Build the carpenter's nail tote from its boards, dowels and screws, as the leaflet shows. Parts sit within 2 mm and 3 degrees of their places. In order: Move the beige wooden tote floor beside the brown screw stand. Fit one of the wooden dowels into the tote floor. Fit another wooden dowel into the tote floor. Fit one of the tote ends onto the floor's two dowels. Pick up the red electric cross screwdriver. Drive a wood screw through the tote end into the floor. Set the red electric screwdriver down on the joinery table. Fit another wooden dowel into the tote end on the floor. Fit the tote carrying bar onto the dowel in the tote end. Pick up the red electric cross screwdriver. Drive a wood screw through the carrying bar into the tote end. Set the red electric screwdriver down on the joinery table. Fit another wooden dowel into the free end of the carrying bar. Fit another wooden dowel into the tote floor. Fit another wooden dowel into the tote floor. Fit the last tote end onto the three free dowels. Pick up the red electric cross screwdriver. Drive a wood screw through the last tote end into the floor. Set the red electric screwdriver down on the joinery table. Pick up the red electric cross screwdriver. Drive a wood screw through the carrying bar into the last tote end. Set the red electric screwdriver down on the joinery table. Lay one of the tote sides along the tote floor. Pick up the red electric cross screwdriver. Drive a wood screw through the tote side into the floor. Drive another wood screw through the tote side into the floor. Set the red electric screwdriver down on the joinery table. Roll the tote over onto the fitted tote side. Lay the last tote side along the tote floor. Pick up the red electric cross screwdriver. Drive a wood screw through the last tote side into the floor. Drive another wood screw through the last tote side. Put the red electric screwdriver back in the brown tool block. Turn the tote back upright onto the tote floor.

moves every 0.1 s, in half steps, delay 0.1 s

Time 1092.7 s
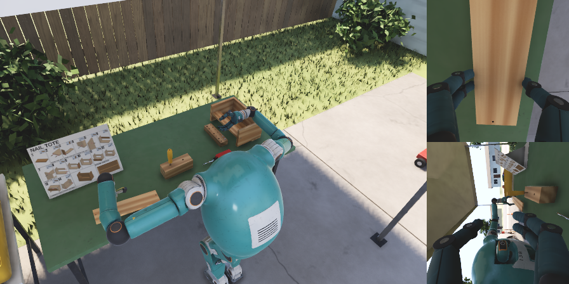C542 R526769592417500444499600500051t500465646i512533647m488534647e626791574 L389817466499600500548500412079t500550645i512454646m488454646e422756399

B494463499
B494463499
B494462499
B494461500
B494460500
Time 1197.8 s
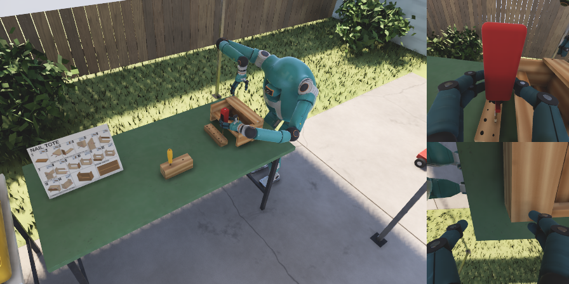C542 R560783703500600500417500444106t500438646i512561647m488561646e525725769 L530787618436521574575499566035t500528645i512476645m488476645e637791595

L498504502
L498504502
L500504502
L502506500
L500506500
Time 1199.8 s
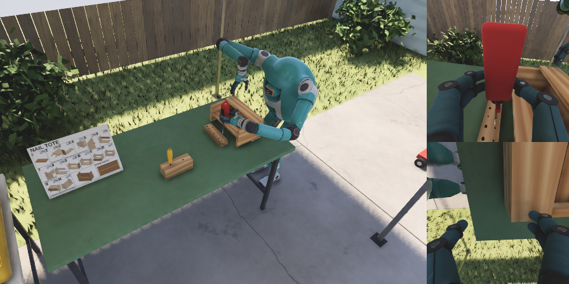C542 R560783703500600500417500444106t500438646i512561647m488561646e525725769 L530774618436521574575500566035t500528645i512476645m488476645e636785593

hold
hold
R484498511496500497500 L502484511e503490492
R463494524491500494500 L504464523
R441488539485502493500 L507440540
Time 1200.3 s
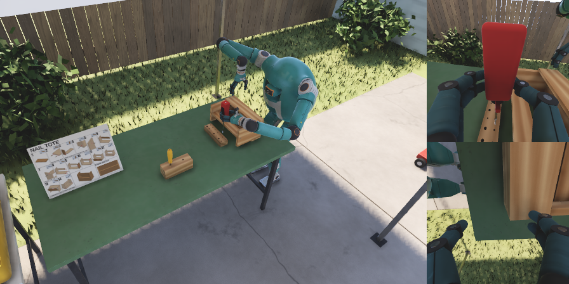C542 R556783705502600497417500445106t500438646i512561647m488561646e526726776 L530770620436521574575499566035t500528645i512476645m488476645e636784592

R425486550479502492500 L510426550
R415484557477502490500 L511416557
R411484558477502490500 L510416559
R411484558477502492500 L510416559
R411484558477500492500 L512416561
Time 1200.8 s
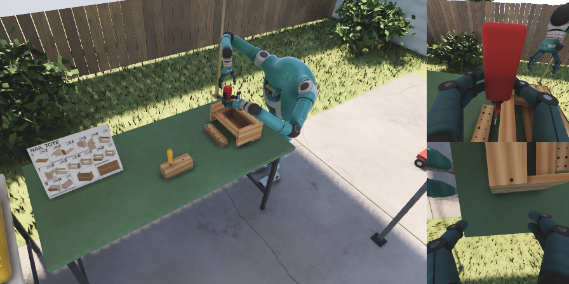C542 R534778719511597476415496447106t500438646i512561647m488561646e541726806 L532749635436521574575499566035t500528645i512476645m488476645e634775589

R411484558475500490500 L513420567
R411486558475502490500 L514430573
R411486558477502492500 L514440582
R411484558477500492500 L515448588
R416486555477500492500 L518464594500502498500e475460506
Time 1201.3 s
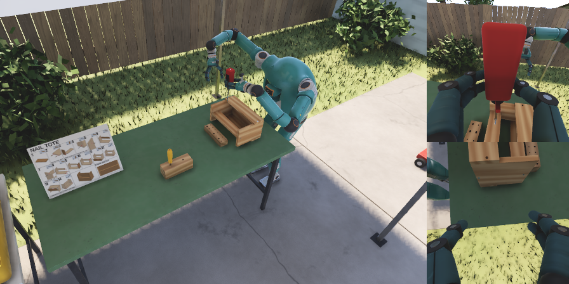C542 R510774733519587455414493449106t500438646i512561647m488561646e549725814 L536731656436521574575500566035t500528645i512476645m488476645e627764589

R423488550479502492500 L518482598
R439490538485502493500 L518502598500500500500
R457494527490500496500 L518522596
R480496513 L517534590
R495498503498500500500 L515538580
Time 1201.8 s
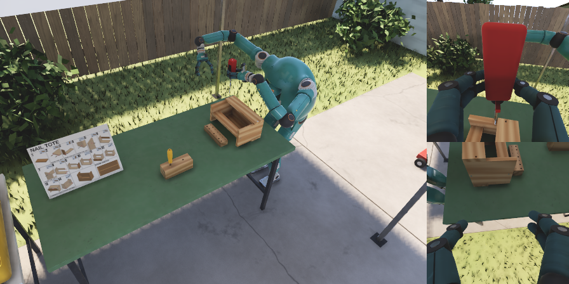C542 R495771742524580444414491450106t500438646i512561647m488561646e546727812 L540733683436521574575499566035t500528645i512476645m488476645e620761593

L512530563
R500500500 L509522542
R500500500 L505510521
hold
hold
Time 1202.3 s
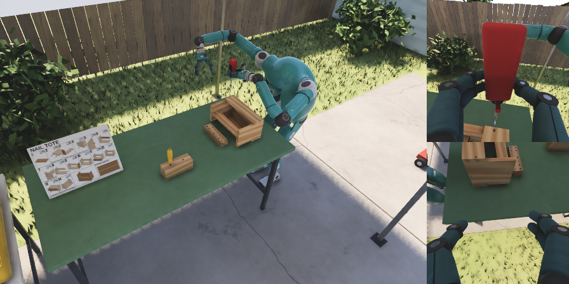C542 R495771742524579444414491451106t500438646i512561647m488561646e546727812 L542739693436521574576499565035t500528645i512476645m488476645e616763596

hold
L500514498
L500528498498500500500
L500534498
L500528500
L500518500
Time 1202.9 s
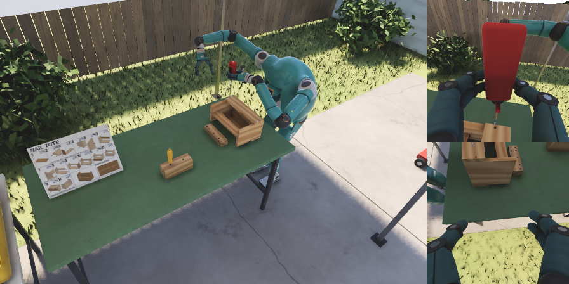C542 R495771742524579444414491451106t500438646i512561647m488561646e546727812 L541744692436522574576500566035t500528645i512476645m488476645e618767596

hold
hold
L502506500
L502512500500500498500
L502516500
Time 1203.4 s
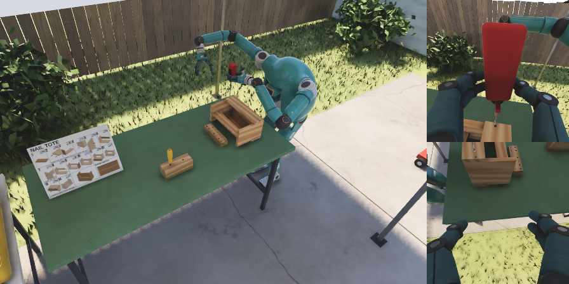C542 R495771742524579444414491451106t500438646i512561647m488561646e546727812 L542747692436522574576499565035t500528645i512476645m488476645e618769596

L500514498
L500512500
L500508502
L500504502
L500504500
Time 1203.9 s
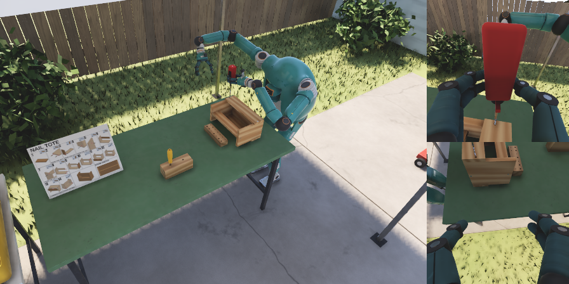C542 R495771742524579444414491451106t500438646i512561647m488561646e546727812 L542750693436522574576499565035t500528645i512476645m488476645e619771596

L500504500
L500504500
L500506500
L500508500
hold
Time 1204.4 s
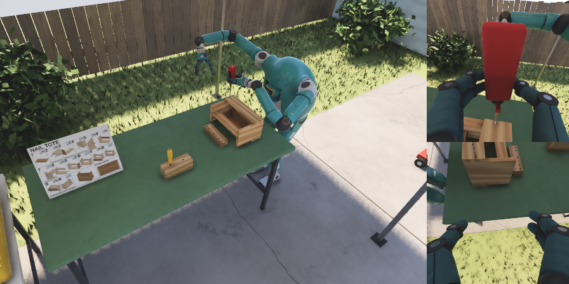C542 R495771742524579444414491451106t500438646i512561647m488561646e546727812 L542751693436522574576499565035t500528645i512476645m488476645e619772596

hold
hold
hold
hold
hold
